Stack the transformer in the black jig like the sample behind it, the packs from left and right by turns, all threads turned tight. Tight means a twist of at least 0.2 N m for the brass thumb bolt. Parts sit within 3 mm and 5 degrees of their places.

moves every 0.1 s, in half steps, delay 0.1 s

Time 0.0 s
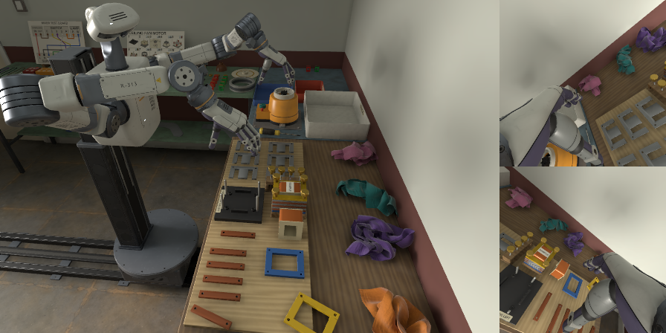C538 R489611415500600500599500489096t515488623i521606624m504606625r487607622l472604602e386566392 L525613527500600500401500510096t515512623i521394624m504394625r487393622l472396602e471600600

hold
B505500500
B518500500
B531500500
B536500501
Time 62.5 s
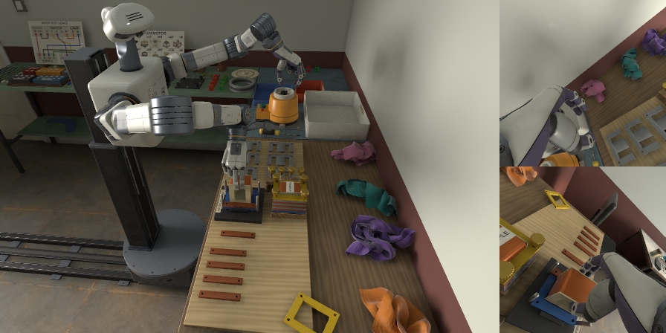C538 R491666445500600500489500401049t516515624i524579625m507580625r490543556l478541551e454584409 L538613526500600500401500510042t515482624i524425625m506425625r490460566l478461560e484600599

R499502502
R499504502
R499506502
R500508500
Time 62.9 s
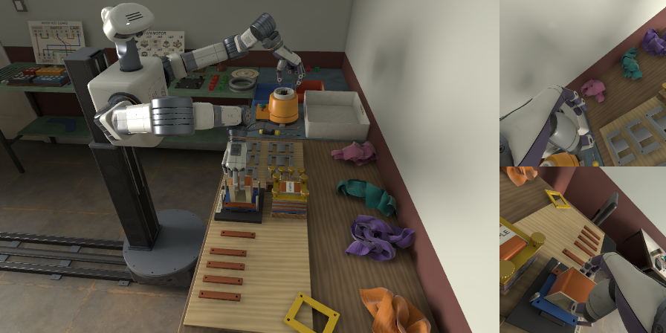C538 R491667445500600500489500401049t516515624i524580625m506579626r490543556l478541551e454585409 L538613526500600500401500510042t515482624i524425625m506425625r490460566l478461560e484600599

R500492500
hold
hold
hold
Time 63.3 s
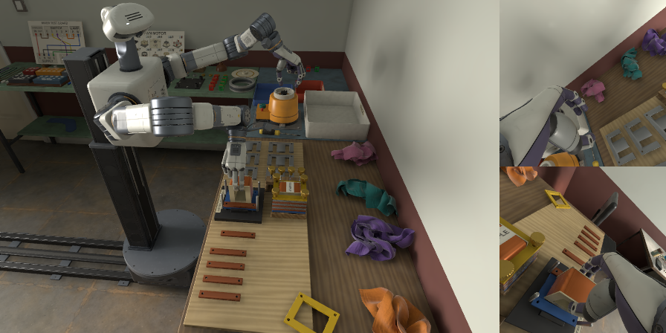C538 R491667445500600500489500401049t516515624i524579625m506579626r490543556l478541551e454585409 L538613526500600500401500510042t515482624i524425625m506425625r490460566l478461560e484600599

hold
hold
R500490500t502538489i499480497m500481494
R500486500
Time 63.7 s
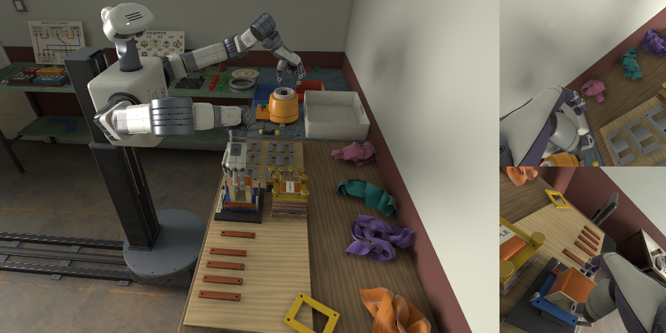C538 R491667445500600500489500401049t516515624i524579625m506579626r490543556l478541551e454585409 L538613526500600500401500510042t515482624i524425625m506425625r490460566l478461560e484600599

hold
hold
hold
R499492502
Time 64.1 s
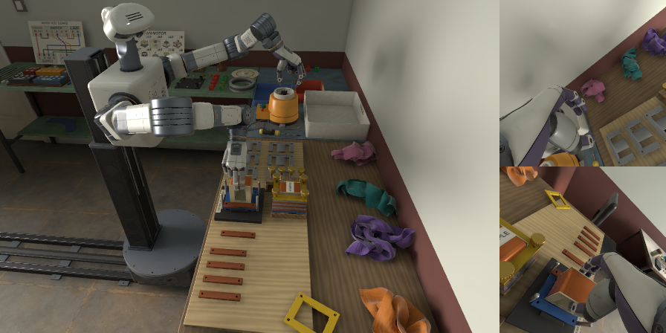C538 R491667445500600500489500401049t516515624i524579626m507579626r490543556l478541551e454585408 L538613526500600500401500510042t515482624i524425625m506425625r490460566l478461560e484600599

hold
R499490502499500502500
R497490503498498504500
hold
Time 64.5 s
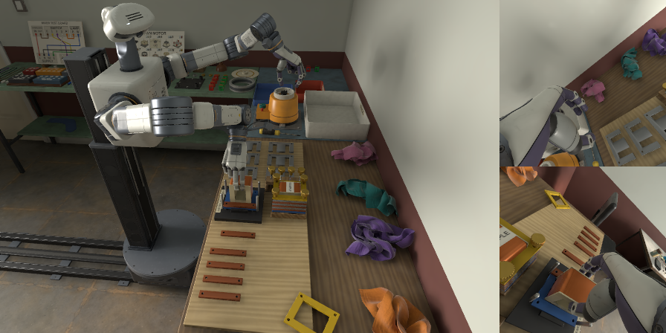C538 R491666445499600500489500401049t516515624i524579626m507579626r490543556l478541551e454584409 L538613526500600500401500510042t515482624i524425625m506425625r490460566l478461560e484600599

hold
hold
R500496500
R500500500t501538489
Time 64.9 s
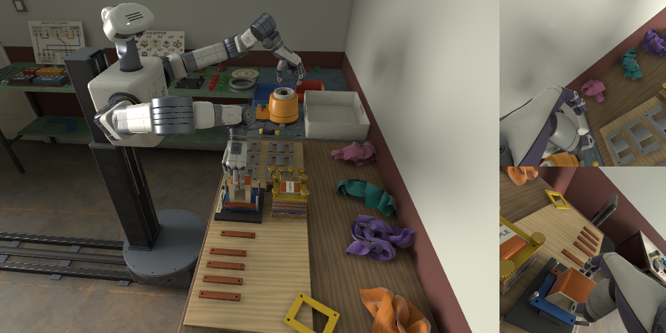C538 R491666446498600499490499400049t516515624i524579626m507579626r490543556l478541551e454584409 L538613526500600500401500510042t515482624i524425625m506425625r490460566l478461560e484600599

R500504500
R499504502
R497504501
R497502501
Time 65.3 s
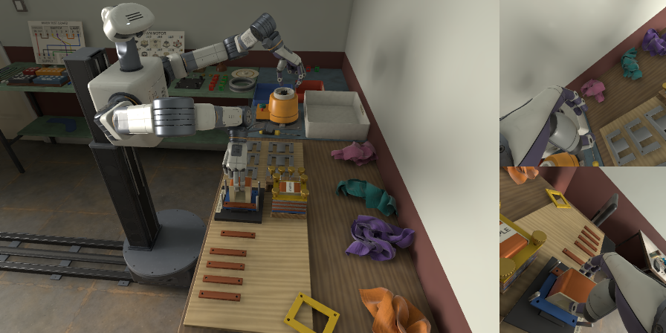C538 R491668445498600499490499400049t515515624i524579626m507579626r490543556l478541551e455585409 L538613526500600500401500510042t515482624i524425625m506425625r490460566l478461560e484600599

R498504499
R500504500
R499504502
R499504502
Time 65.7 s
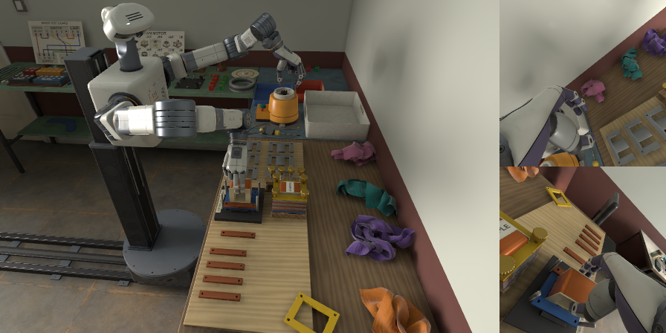C538 R491671445498600499490499401049t515515624i524579626m507579626r490543556l478541551e456587409 L538613526500600500401500510042t515482624i524425625m506425625r490460566l478461560e484600599

R499502502502498501500
R499492502500500500500
R499492502500500500500
hold
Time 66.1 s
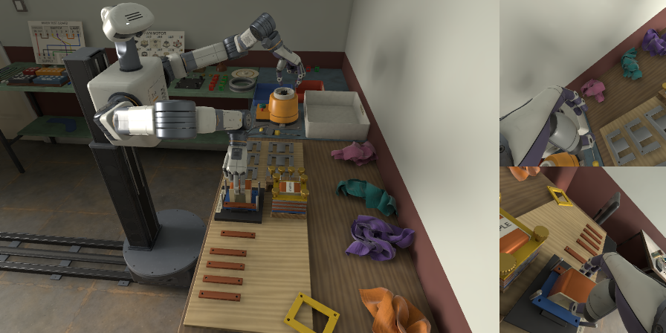C538 R491671445498600499490499400049t515515624i524579626m507580626r490543556l478541551e456587409 L538613526500600500401500510042t515482624i524425625m506425625r490460566l478461560e484600599

hold
hold
hold
R500500500t503534492i498482497m499482495
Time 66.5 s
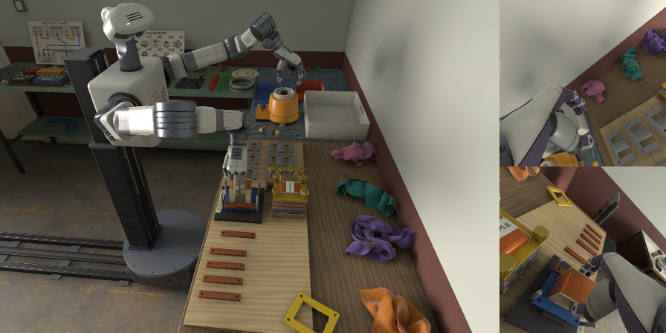C538 R491671445498600500490499400049t515515624i524579626m507580626r490543556l478541551e456587409 L538613526500600500401500510042t515482624i524425625m506425625r490460566l478461560e484600599

Rt501516498i499492499m500492498
R497498501t500499500i500501500m500501500
Rt500498500i500503500m500503500
Rt500496500i500505500m500504500
Rt500491500i500508500m500508500r500499502l500499502
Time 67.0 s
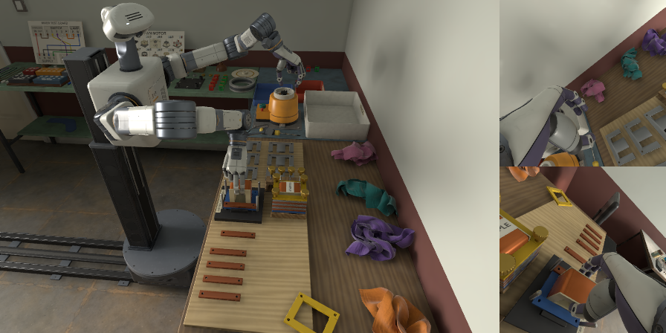C538 R491671445499600500490500400054t515513625i524581626m507582626r490543556l478541551e456587409 L538613526500600500401500510042t515482624i524425625m506425625r490460566l478461560e484600599

R500500500t500493500i500506500r500498506l500498505
Rt500497500i500501500m500501500r500499505l500499504
Rt500502500r500499503
Rr500500502l500500502
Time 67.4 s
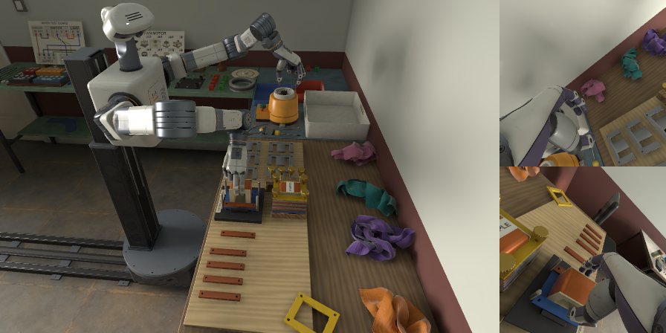C538 R491671446498600500490499400067t515506625i524588626m507589626r490541560l478540555e456587409 L538613526500600500401500510042t515482624i524425625m506425625r490460566l478461560e484600599

Rr500500502
Rr500500502
Rr500500502l501500502
Rr500500502
Rr500500502
R500498500l500500501
Rr500499501
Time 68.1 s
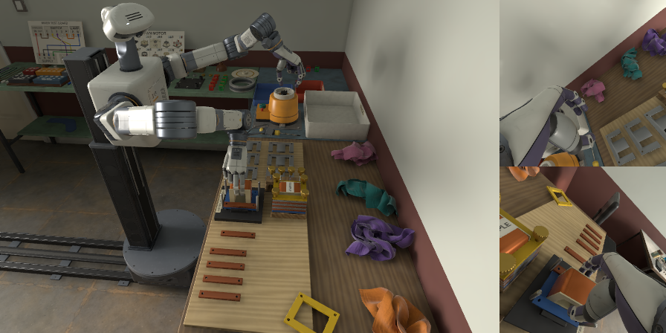C538 R491671446498600500490499400063t515508625i524586626m507586626r490541564l479540558e456587409 L538613526500600500401500510042t515482624i524425625m506425625r490460566l478461560e484600599

Rr500499501l500499501
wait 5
R500502500
hold
hold
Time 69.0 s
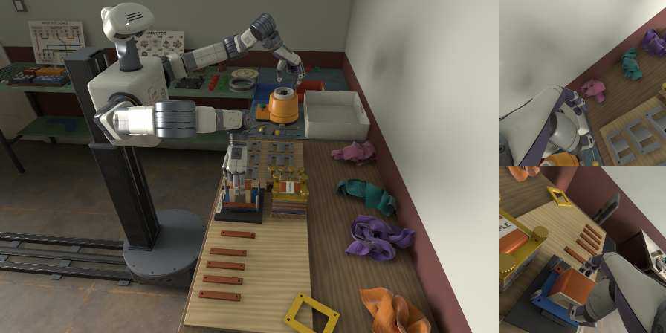C538 R491671445498600500490499400063t515508625i524586626m507586626r490540566l478539559e456587409 L538613526500600500401500510042t515482624i524425625m506425625r490460566l478461560e484600599

hold
R500482500
R500464500
R500456500
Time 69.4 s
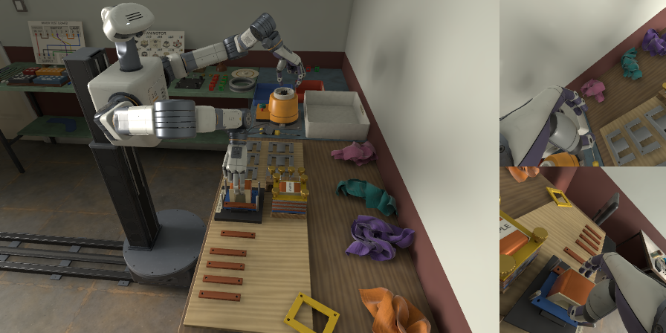C538 R491669445498600500490499400063t515508625i524586626m507586626r490540566l478539559e455587409 L538613526500600500401500510042t515482624i524425625m506425625r490460566l478461560e484600599

R498460499
R500474500
hold
hold
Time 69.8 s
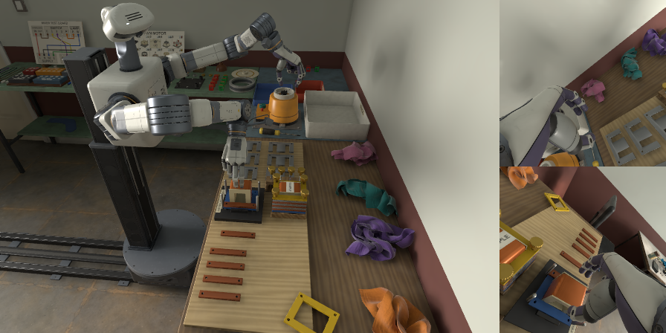C538 R491662446498600500490500400063t515508625i524586626m507586626r490540566l478539559e453583408 L538613526500600500401500510042t515482624i524425625m506425625r490460566l478461560e484600599

hold
Ri499499500m500500499
Rt500498500i498502500m499494498
Rt500492500i496509500m498478489
Rt500485499i494516499m498465472
Rt500483499i494514499m500466457
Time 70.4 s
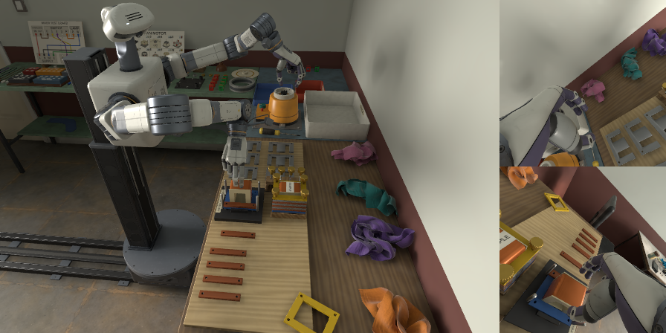C538 R491662445498600500490499400062t515504625i521591626m505571620r490540566l478539559e453583408 L538613526500600500401500510042t515482624i524425625m506425625r490460566l478461560e484600599

Rt501487498i498510498m499481464
Ri498506498m500493480
Ri497503499m501498491
Rt500499500m501499495
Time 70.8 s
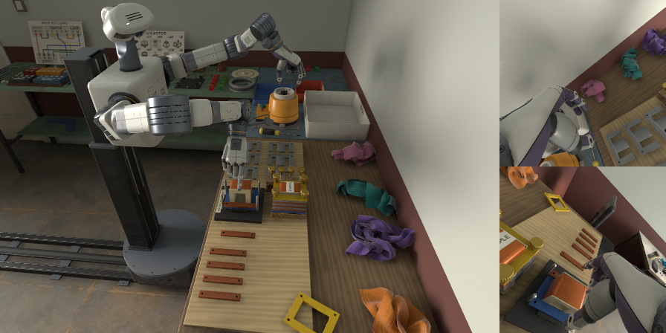C538 R491662445498600500490499400069t515489623i518602625m505545580r490540566l478539559e453583408 L538613526500600500401500510042t515482624i524425625m506425625r490460566l478461560e484600599

hold
hold
hold
hold
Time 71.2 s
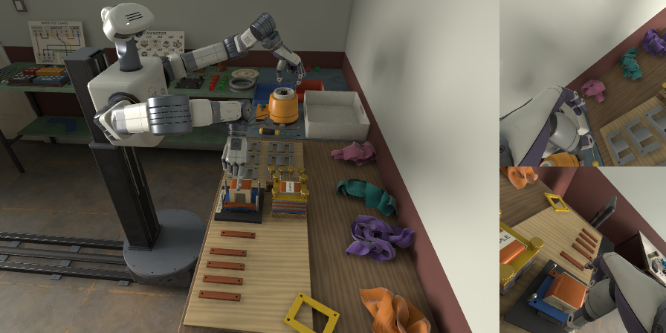C538 R491662445498600500490499400071t515488623i515604624m506544575r490540566l478539559e453583408 L538613526500600500401500510042t515482624i524425625m506425625r490460566l478461560e484600599

R497500483500482500500t500511501i500488501 L487522505
R495500463500462500500 L474548510
R490500440500442500500t500513501i500488500e430498433 L459574517500498500500
R489500427501426498500t500510497i500489490e401514413 L452584518501496498500
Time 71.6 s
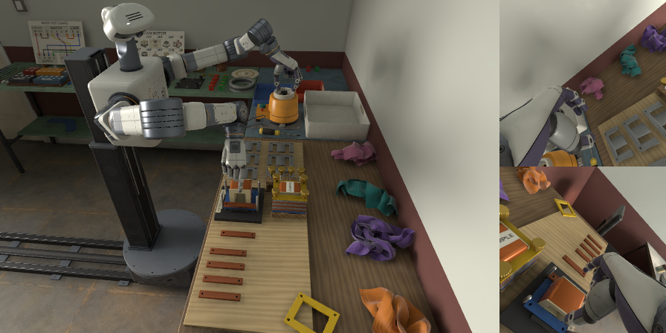C538 R491662441498600499508500400055t515498624i515593625m506544575r490540566l478539559e449584404 L534619528500600500401500510042t515482624i524425625m506425625r490460566l478461560e484603601

R487502422503416499500t500512490i500487484e374558392 L447594520
R485506416500414500500t501513483i501489484e351604388 L445598519500498500500
R486512410498412499500t500509485i501491490e331616408 L444600521500498500500
R486520410499414497500t500511491i501491497 L447598520500498500500
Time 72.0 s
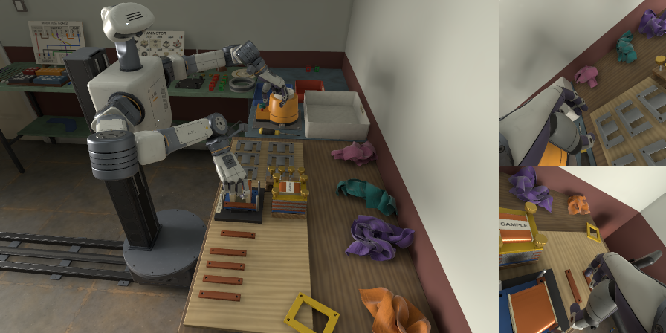C538 R488663424498600500563501422032t516513613i516578609m506544575r490540566l478539559e425594383 L523639532501600500400501508042t515482624i524425625m506425625r490460566l478461560e480613611

R485526416501416498500t499504499i500498499m500500499 L448594522500498500500
R486534419500416500500t500501499i500498500 L448594522500498500500e474540537
R489534423500422500500t501503499i500498500 L453586520501498498500
R491532428501428498500t501501498e421538505 L458580516501498498500
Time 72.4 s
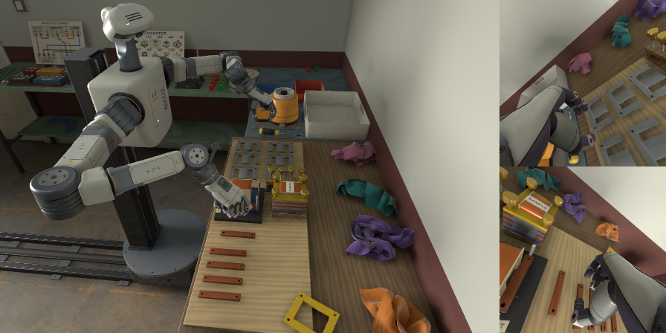C538 R485670405499600499597501477024t516519607i517572608m506544574r490540566l478539559e387618375 L511661537503600500400503506042t515482624i524425625m506425625r490460566l478461560e474625620

R490528431501432498500t501504499e447516506 L460576515500498500500
R489528433500432500500t500503500i500499500e472506505 L460574515500498500500
R491528434500434500500t500503500 L461572517500498500500
R493528433501432498500i501496499 L465564515500498500500
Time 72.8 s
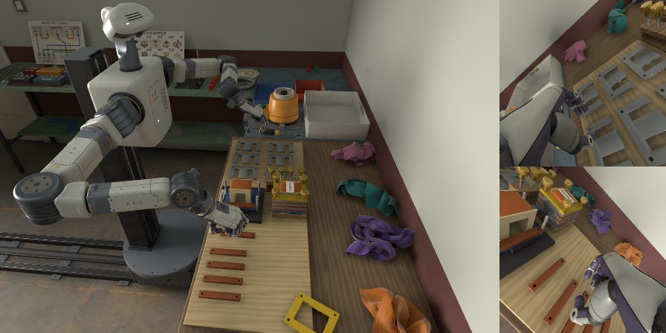C538 R483675393499600500598501519019t517523606i517570608m506544574r490540566l478539559e380620376 L504674539503600500400503505042t515482624i524425625m506425625r490460566l478461560e471631623

R491530434500432500500t501509497i502490496m500500498r500501498l501501498 L471554511
R490528436500430500500t500501499i500498499m500499500r499500500l501500500 L476544509500498500500
R490530430500426500500t500499500i499503501m500500501r500500501l500500501 L486528507
R490532425500422500500 L495510502
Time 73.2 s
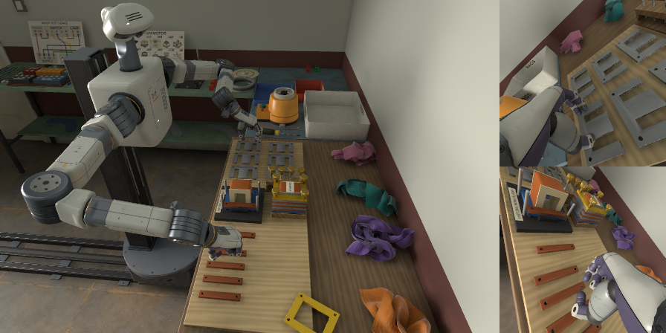C538 R481682377499600500574501568013t517526605i518566606m506543573r490540566l479539559e388617375 L498685542503600500400503504042t515482624i524425625m506425625r490460566l478461560e466637626

R490534421500418500500t500498501
R490534421500416500500
R493530429499426497500e615516517 Le500500500
R494524445499442497500e594532521
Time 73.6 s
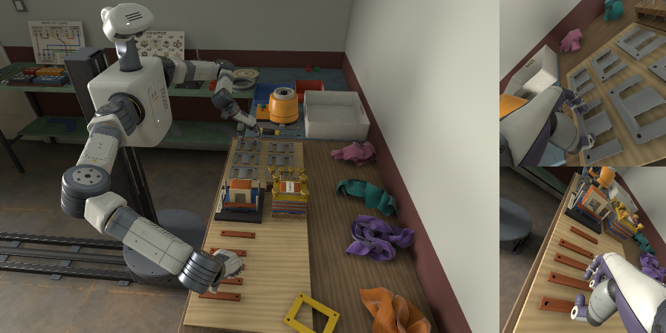C538 R480688361500600500526500596017t517524606i517569608m506544574r490540566l478539560e412615376 L498685542503600500400503504042t515482624i524425625m506425625r490460566l478461560e466637626

R493516466500464500500e562524517
hold
R499500497
R498500499497500501500
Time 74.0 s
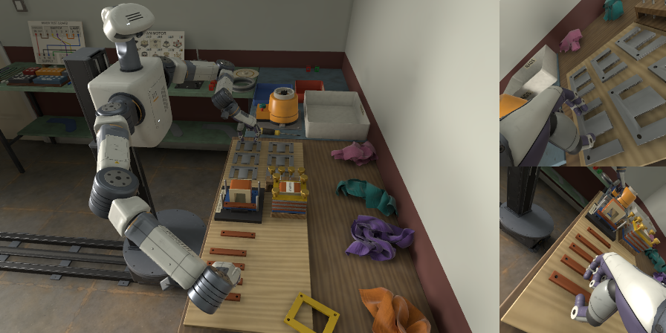C538 R479690357500600500511500599017t517524606i517569608m506544574r490540566l478539560e420618379 L498685542503600500400503504042t515482624i524425625m506425625r490460566l478461560e466638626

hold
hold
R501510498 L502510501
R499520497 L502522501
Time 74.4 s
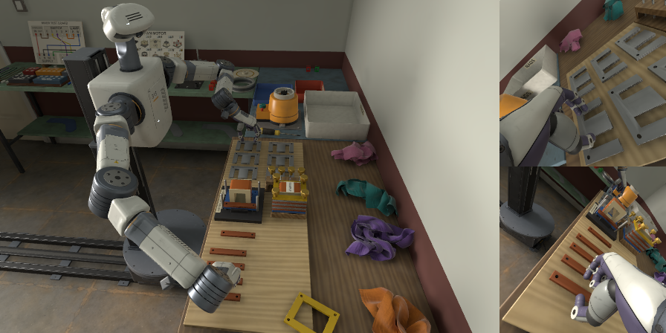C538 R479690357500600500510500599017t517524606i517569608m506544574r490540566l478539560e419618379 L498685542503600500400503504042t515482624i524425625m506425625r490460566l478461560e466638626

R499526497 L502530501
R499524497 L500528500
R500518496 L500522500
R500508491 L500514500
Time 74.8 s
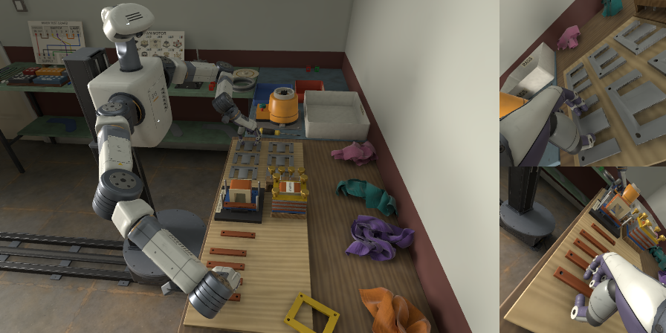C538 R479695356500600500511500599017t517524606i517569608m506544574r490540566l478539560e421621379 L498691542503600500400503504042t515482624i524425625m506425625r490460566l478461560e465640626

R499506493 L500508500
R499508497 Le502494501
R500508500
hold
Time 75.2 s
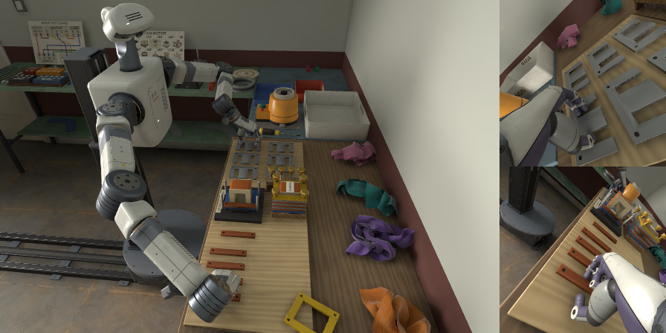C538 R478697355500600499511500599017t517524606i517569608m506544574r490540566l478539560e423622380 L498692542503600500400503504042t515481624i524425625m506425625r490460566l478461560e465640626

hold
Rt500502500i500498500 Lt500498500i500502500m500503500
Rt501505500i501495500 L500502500t500495500i500505500m500505500
Lm500505500
Ri500501500 Li500505500m500505500
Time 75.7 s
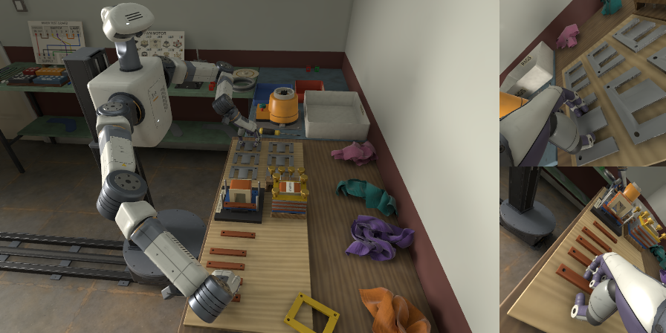C538 R478697355500600499511500599012t517528606i518566608m506544574r490540566l478539560e423622380 L498692542503600500400503504037t515480624i524429625m506428626r490460566l478461560e465640626

Rt500502500i499502500 Lt500495500i500505500m500501500
L500504500t501500500i500505500
Rt499497500i500498500 Lt501490498i499503499m500505498r500500499l501500499
Rt500503498i501492498m500500498r500500498l501500498 L500506500t502476494i499509497m500512496r500500497l501500497
Rt501511495i502486494m500500497r500500497l501500497 Lt504463488i498515495m500518493
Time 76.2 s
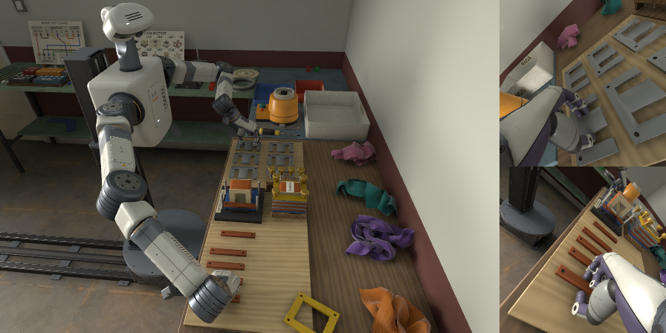C538 R478697355500600499511501599011t517529606i517566607m506544574r490540566l479539560e423622380 L498692542503600500400503504034t515480624i524432625m506431625r490460565l479461559e465640626

Rt502519491i504482490m500500497 Lt504462487i498516495r500500497
Rt502516493m500500497r500500497l501500497 Li498517495m499518493r500500497l501500497
R502502501t502517492i502483491m500500497r500500497
R502504501t502517492m500500497l501500497 L502508501500500500500t503470490i498514496m499515495r500500497
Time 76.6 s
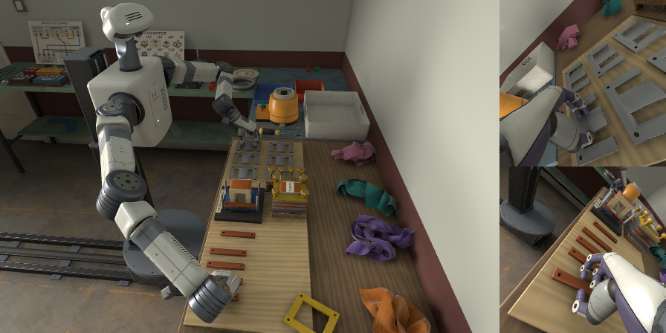C538 R478697355500600499511501599005t518533606i525562607m506544570r490540562l479539556e423622380 L498691541504600500400504504023t514472623i523436624m507432625r490460562l479461555e465640626

R502506501t502517491m500500497r500500497 L501510503r500500497l500500498
Rt504516491m500500497l500500498
Ri500482489m500500497r500500497l500500498 L500508500t504474490m499515494r500499498l500499498
Lt504473490i499512496
